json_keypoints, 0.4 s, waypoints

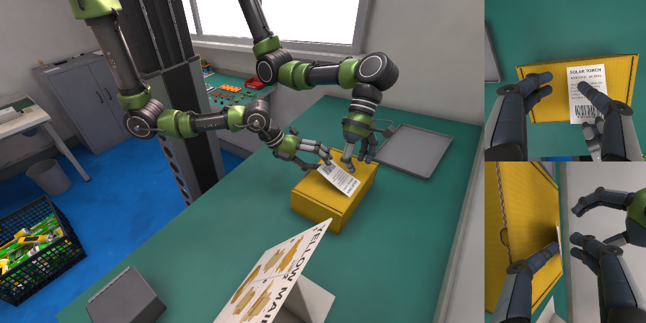R 534 35 142, 89 33 -32, 32 3 95, 15, tips 0 -17 146, 12 15 147, -12 14 146. L 614 76 150, 18 2 -98, -21 -98 -5, 38, tips 0 28 145, 12 -27 147, -12 -27 147. Base. Camera 745 -477 602, -57 52 -63, 74 66 -12
{"right": {"points": [427.6, -4.8, 180.3, 528.7, 34.2, 126.0, 540.0, 35.4, 158.9], "thumb": [0.0, -17.1, 145.6], "index": [11.5, 15.0, 146.5], "middle": [-11.5, 14.5, 146.3]}, "left": {"points": [593.1, 73.8, 268.2, 608.2, 47.5, 148.6, 620.1, 104.0, 151.6], "thumb": [0.0, 27.8, 145.3], "index": [11.5, -27.1, 146.6], "middle": [-11.5, -27.0, 146.6]}, "base": [0.0, 0.0, 0.000]}

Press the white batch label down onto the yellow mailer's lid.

{"right": {"points": [427.0, -5.4, 179.6, 526.8, 33.4, 122.7, 539.0, 34.7, 155.8], "thumb": [0.0, -17.0, 145.6], "index": [11.5, 14.5, 146.5], "middle": [-11.5, 14.3, 146.3]}, "left": {"points": [593.4, 67.7, 265.5, 608.5, 41.9, 145.8, 620.3, 97.8, 148.9], "thumb": [0.0, 27.7, 145.2], "index": [11.5, -27.2, 146.6], "middle": [-11.5, -27.1, 146.5]}, "base": [0.4, -0.1, 0.000]}
